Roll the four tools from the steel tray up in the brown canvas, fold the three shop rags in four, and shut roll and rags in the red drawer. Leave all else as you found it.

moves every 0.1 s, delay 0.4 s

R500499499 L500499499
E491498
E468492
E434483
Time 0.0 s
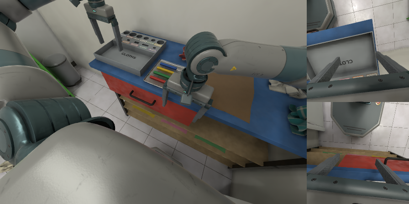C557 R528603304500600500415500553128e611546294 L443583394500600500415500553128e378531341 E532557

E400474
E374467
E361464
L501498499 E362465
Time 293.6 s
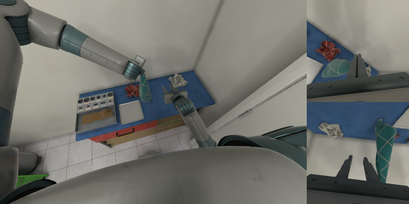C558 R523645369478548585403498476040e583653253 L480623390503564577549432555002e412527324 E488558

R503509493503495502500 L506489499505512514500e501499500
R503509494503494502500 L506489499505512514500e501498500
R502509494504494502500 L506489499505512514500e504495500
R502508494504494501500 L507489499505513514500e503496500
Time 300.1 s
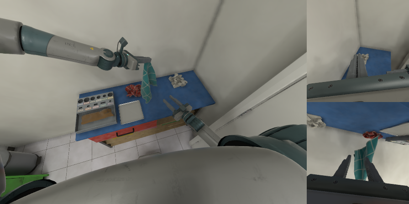C558 R525663359442514580419499441049e613640236 L496605388569545557565498424002e386530313 E488558

R497500497503499502500 L499499493500519499500
R497500497504499502500 L499499493501519499500
R497500497 L499499493501520499500
R497500497503499501500 L499499492501520499500
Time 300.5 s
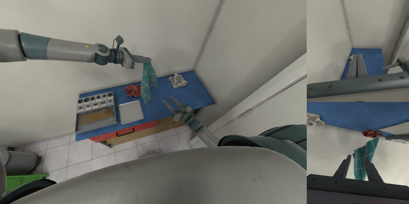C558 R524664358441510580419499441049e611641235 L496605386579544542547498412002e381539311 E488558

R497500497503499501500 L499499492500520499500
R496500497503499502500 L499499492500519499500
R496500497503499502500 L499499492500519499500
R496500496503499502500 L499498493501519499500
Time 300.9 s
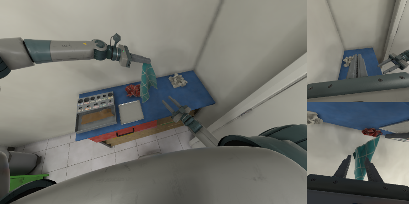C558 R523664357440506580420499440049e610642234 L496605385587544525529498404002e380548311 E488558

R497500497503500502500 L498498493501518499500
L498498494501514499500
R499499498
L499499497500504500500
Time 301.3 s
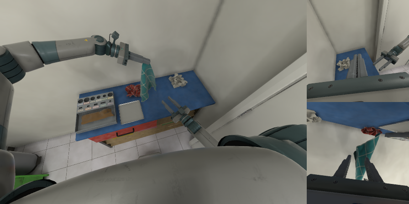C558 R522664357439503579420500439049e608643234 L495605383590543507508498400002e383554313 E488558

hold
hold
hold
hold
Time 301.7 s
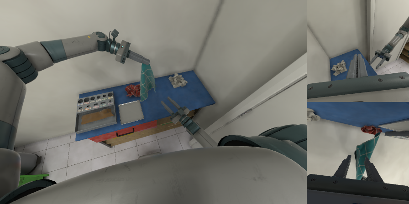C558 R521664356439500579421500439049e606644233 L495605381591542492492499400002e389557316 E488558

hold
L500499499
R500499500 L501499499
hold
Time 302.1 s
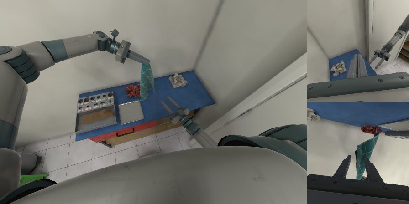C558 R521664356439500580420500439049e606644233 L495605381590542491491499400002e389557317 E488558

hold
R500500499
hold
hold
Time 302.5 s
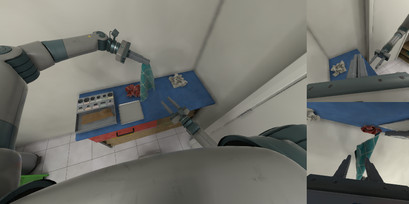C558 R521664356439500580420500439049e606644233 L495605381590542491491499400002e389557317 E488558

hold
hold
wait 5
R491499504502504501500
R483499510503509502497
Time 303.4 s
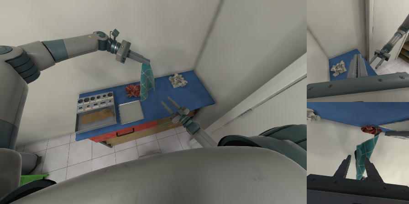C558 R521665356439500580420500439049e606644233 L495605381590542491491499400002e390557317 E488558

R475500515504513502500
R472500517504516502500
R471500517505516502500
R473500517505516502497
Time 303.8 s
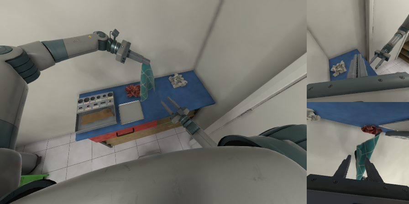C558 R520665357441499580420500441049e605644232 L495605381590542491491499400002e389557317 E488558

R477499519503512502500
R482499521502508501500
R487499524500505501500
R489498525500503500500
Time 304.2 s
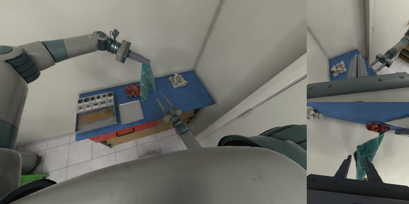C558 R512665362454494589411500454042e582652227 L495605381590542491491499400002e390557317 E488558

R490498525500503500500
R490497524500502500497
R493498517
L500499498
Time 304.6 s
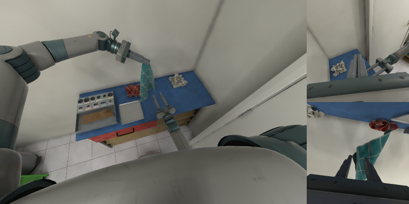C558 R507665369462491592407500462043e563654228 L495605381590542491491499400002e390557317 E488558

hold
R500499500500500500487
hold
R500499500500500500487
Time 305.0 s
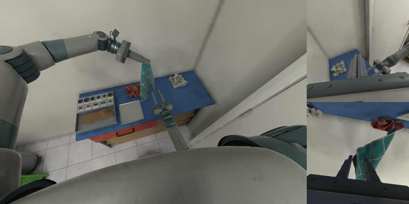C558 R504664376464491593407500464040e557655234 L495605381590542491491499400002e390557317 E488558

hold
R500499499500500500486
hold
hold
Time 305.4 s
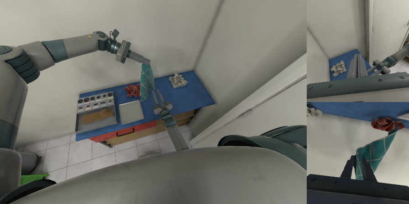C558 R503664377464491593407500464014e556655235 L495605381590542491491499400002e390557317 E488558

hold
hold
hold
hold
hold
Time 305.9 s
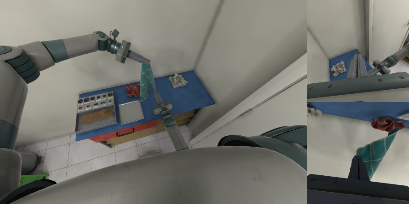C558 R503664377464491593407500464002e556655235 L495605381590542491491499400002e390557317 E488558

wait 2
L500499499
R498499499 L497499498500499500500 B500500498
R494500499 L494499498 B500499496
R489499499500499500500 L489499497500498500500 B500498493
R485499498500498500500 L485499497500498500500 B501497490
R481499498500496500500 L481499496500497500500 B501497487
R477500497500496500500 L476499496500497500500 B500497485
R472500496500495500500 L472499495500496500500e479496487 B500496483
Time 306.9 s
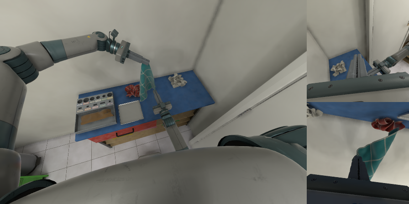C558 R502665377464491593407500464002e556655235 L494605381590542492492499400002e389557316 E488558

R468499494500495500500 L468499493500496500500e475496482 B501496481
R465498494500494500500 L465499492500495500500 B501496479
R463499494500494500500 L463499492500495500500 B500495478
R461499493500494500500 L460499491500494500500 B500494477
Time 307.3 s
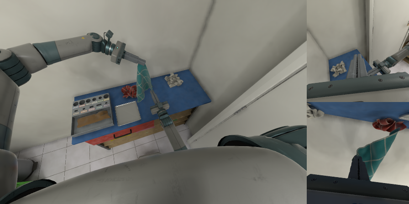C558 R496665376461491592408500461002e554655236 L488605380591542495495499400002e383557312 E488558

R460499492500493500500 L460499489500494500500 B501495476
R460499491500493500500 L460499488500494501500 B501495476
R460499491500493500500 L459499488500494500500 B501495476
R461499490500494500500 L460499487500494500500e472496471 B501495477
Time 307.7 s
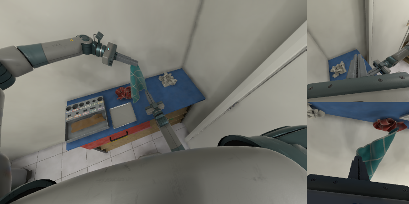C558 R485664375456491589410500456002e552656239 L477605378591542500500499400002e375556306 E488558

R462499489500494500500 L462499487500494500500 B501495478
R464498489500494500500 L464499487500495500500 B501495479
R466499489500494500500 L467499487500495500500 B500495480
R470499490500494500500 L470499488500496500500 B500496482
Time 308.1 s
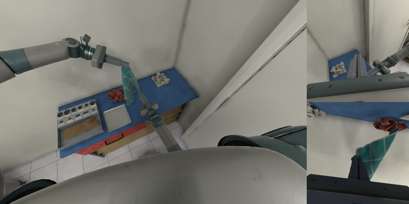C558 R473664372450491586414500450002e549656241 L464605375591542506507499400002e365556297 E488558

R473499490500495500500 L473499488500496500500 B500497484
R477499491500496500500 L476498489500496500500 B501497486
R480499492500497500500 L480499491 B501497489
R485499494500497500500 L485499493500498500500 B500498492
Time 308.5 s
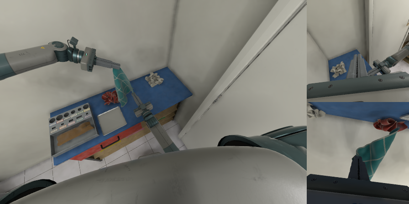C558 R461664369445491583417500445002e545655243 L453605372590542512514499401002e357554289 E488558

R490499496 L490499495 B500499495
R494499496 L495499495500499501500 B500500497
R497499497
hold
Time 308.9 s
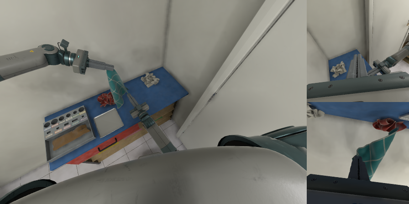C558 R454664367441491580419500441002e543655245 L445605369590542516518499402002e353554282 E488558

hold
L501498499500500500500
hold
hold
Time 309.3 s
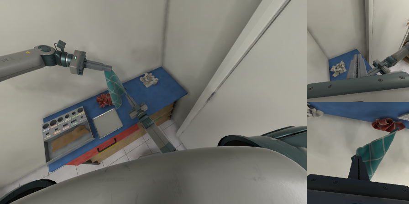C558 R452664366440491580420500440002e543655245 L443605368589542517519499402002e351554281 E488558

L501499499
hold
hold
hold
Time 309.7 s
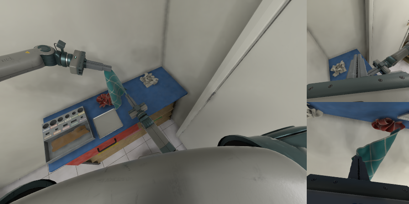C558 R452664366440491580420500440002e543655245 L443604368589542517519499402002e351554280 E488558

hold
hold
hold
hold
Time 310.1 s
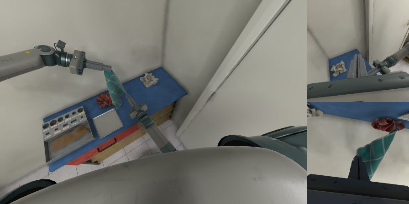C558 R452664366440491580420500440002e543655245 L442605368589542517519499402002e351554280 E488558

hold
hold
hold
hold
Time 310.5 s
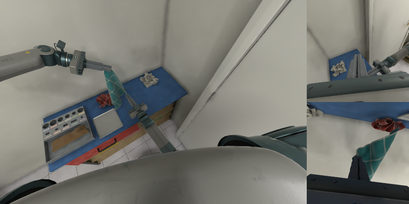C558 R452664366440491580420500440002e543655245 L442605368589542517519499402002e351554280 E488558

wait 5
R508494493499500499500 L503500502500497500500
R515489487497500498500 L504501505500494500500
R520485481496500497500 L506503507500491500500
R523483479496500497500 L507504508500490500500
R523483478496500497500 L507504509500489500500
R523483479496500497500 L507504509500489500500
R523483479495500497500 L506504510500489500500
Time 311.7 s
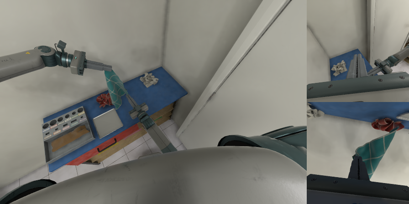C558 R454663364440494580420500440002e545655244 L443605369589542520522499403002e351554280 E488558

R524483479495500497500 L506504510500489500500
R524483479495500497500 L506504509500489501500
R524483478496501497500 L507504509500488501500
R523483478496501497500 L507504509500488500500
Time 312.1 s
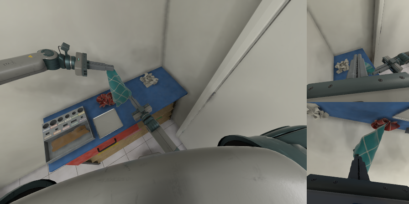C558 R460658358440500580420500440002e553656237 L445607372586542530533498406002e350554279 E488558

R523483479496500497500 L507505509500489500500
R522484482496500497500 L509512509500489500500
R521484484496500497500 L512518511500490500500
R520485487496500497500 L515524511500490500500
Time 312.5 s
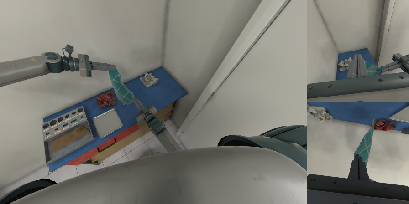C558 R467653352440506580420500440002e560655232 L446608375582542539544499410002e350554279 E488558

R520485487496500497500 L515527512500490500500
R520485488496500497500 L515528512501490500500
R520485487496500497500 L515528511501490500500
R520485488496500497500 L516528511500489500500
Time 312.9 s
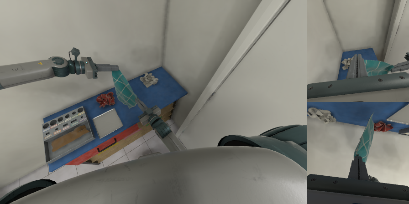C558 R474648346441512580420500440002e566654228 L449612379577542548554498416002e351553281 E488558

R520485487496500497500 L516527511500489501500
R520485487496500497500 L516528512500489501500
R520486487496500497500 L515528512501490501500
R520486487496500497500 L514528513501489501500
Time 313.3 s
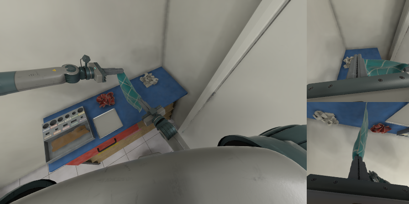C558 R480644342441518579420500440002e571653226 L453621383572542556562498422002e354557285 E488558

R519486487496500497500 L512525513501489501500
R515489489 L508518511
R510492491
L498503507502496501500
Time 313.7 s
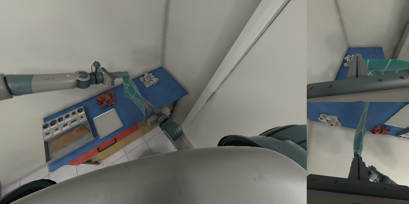C558 R485639339442524578420500440002e575652225 L458630386566542562570498428002e359561291 E488558

hold
hold
hold
hold
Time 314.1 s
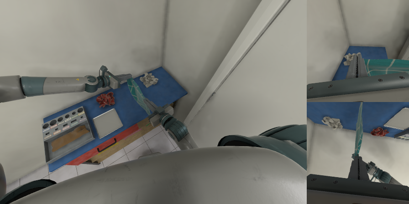C558 R489637337443528577420500440002e578652226 L462636387562543566574497433003e363565295 E488558

hold
hold
hold
hold
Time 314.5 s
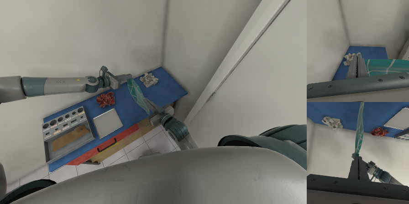C558 R489637337443528577420500440002e578652226 L462637387562543566574497433003e364565295 E488558

hold
hold
hold
R503497494502500502500 L496497501503502502500
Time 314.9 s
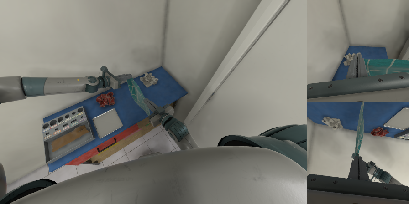C558 R489637337443528577420500440002e578652226 L462637387562543566574497433003e364565295 E488558

R500495491503500503500 L495495496503506502500
R485492483505500504500 L481492487503510502500
R468489475506499504500 L464489480503512502500
R454487469506499505500 L450486474502513502500
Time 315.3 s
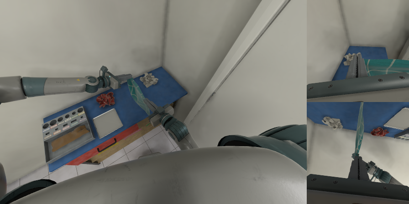C558 R489636337443528577420500440002e578652226 L462637387562543566574497433003e364565295 E488558

R453487468506500504500 L447487474502513501500
R478491483504500503500 L472492490501512501500e487512477
R512498501501500501500 L505498509501510501500e509512509
R540503517 L535503526501508501500e526510533
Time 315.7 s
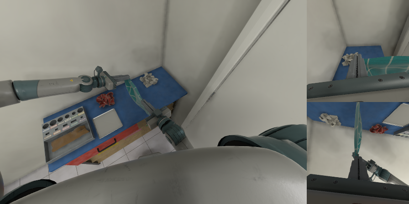C558 R483635333442523578420500440002e574651221 L457635382569542559566499425002e359567290 E488558

R553505525499499500500 L548505533502506502500e535509544
R543503519 L538504527502504502500
R526500508
R511498499500500500500
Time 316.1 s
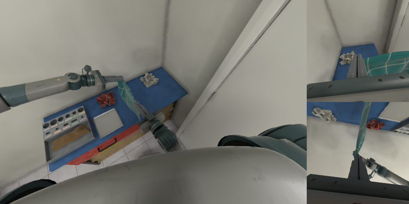C558 R478633331442519579419500441002e567650215 L452633379577542549555498416002e355571282 E488558

hold
hold
hold
hold
